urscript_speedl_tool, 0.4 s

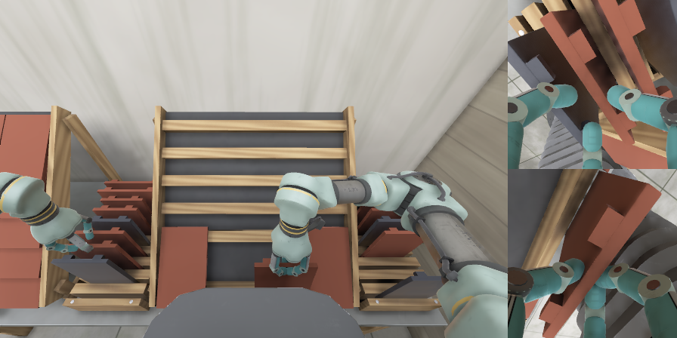R 85 503 173, 0 98 -21, 0 -21 -98, 5, tips 0 -16 146, 5 6 144, -5 6 143. L -518 538 253, 0 100 0, 0 0 100, 32, tips 0 23 147, 20 -12 147, -22 -13 146. Base. Head 0 42. Camera 1541, 0 67 74, 100 0 0

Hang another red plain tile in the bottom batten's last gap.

speedl(in_tool([0.000, -0.091, 0.002, 0.08, -0.03, -0.01]), a=5) # right
rq_move(213) # right
set_thumb([0.000, 0.000, 0.000]) # right
set_index([0.000, 0.000, 0.000]) # right
set_middle([0.000, 0.000, 0.000]) # right
speedl(in_tool([-0.001, 0.001, 0.054, 0.00, 0.00, 0.00]), a=5) # left
rq_move(211) # left
set_thumb([0.000, -0.006, -0.003]) # left
set_index([-0.007, 0.003, -0.004]) # left
set_middle([0.009, 0.004, -0.002]) # left
set_base([0.000, 0.000, 0.000])
set_head([0.00, 0.00])
